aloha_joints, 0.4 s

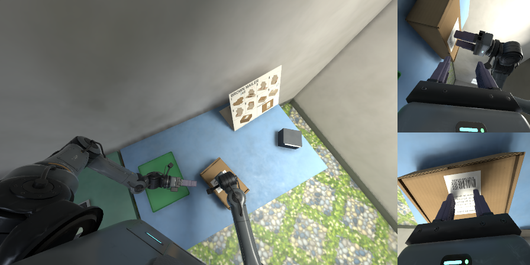R joints -4 9 -37 88 -15 -78 72, 315 -64 899, 3 -1 -100, 34 94 0, 44. L joints 18 43 -109 83 42 26 -53, 226 72 959, 42 -88 -21, 9 -19 98, 60. Torso joints 702. Base. Camera 209 28 1809, 32 18 -93, 49 -87 0
[0.311, 0.744, -1.909, 1.457, 0.740, 0.454, -0.932, 0.64, -0.073, 0.161, -0.644, 1.539, -0.258, -1.357, 1.255, 0.47, 0.702, 0.000, 0.000, 0.000]

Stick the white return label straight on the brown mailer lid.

[0.311, 0.744, -1.909, 1.456, 0.740, 0.454, -0.932, 0.64, -0.072, 0.171, -0.681, 1.514, -0.232, -1.324, 1.266, 0.47, 0.702, 0.000, 0.000, 0.000]
